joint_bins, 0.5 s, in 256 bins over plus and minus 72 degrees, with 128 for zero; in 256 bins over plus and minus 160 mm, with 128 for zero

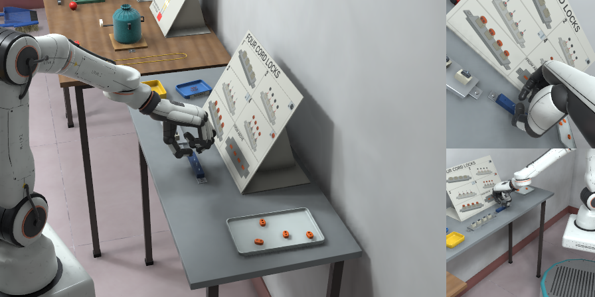R joints -25 3 124 -81 51 76, 588 85 34, 11 -26 -96, 93 -32 19, 0, tips 24 52 154, 26 81 157, 8 62 105, -14 57 94, -30 55 85. Torso joints 342. Base. Camera -268 -1226 1077, 49 68 -55, 82 -58 1

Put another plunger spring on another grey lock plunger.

128 131 129 125 127 133 0 128 128 128 128 128 128 128 128 128 128 128 128 128 128 128 128 128 128 128
